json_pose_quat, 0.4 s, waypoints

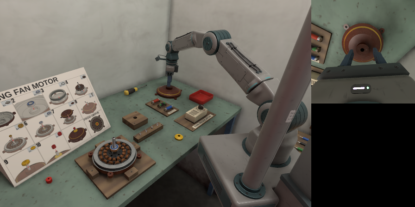R 708 223 72, -1 1 -100, 94 -33 -1, 60. Camera -415 515 590, 85 -16 -51, -16 -99 5
{"arm": {"position": [0.708, 0.223, 0.072], "rotation": [0.005, -0.815, -0.579, 0.000], "gripper": 0.060}}

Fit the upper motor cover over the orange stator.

{"arm": {"position": [0.705, 0.221, 0.044], "rotation": [0.004, -0.818, -0.576, 0.004]}}
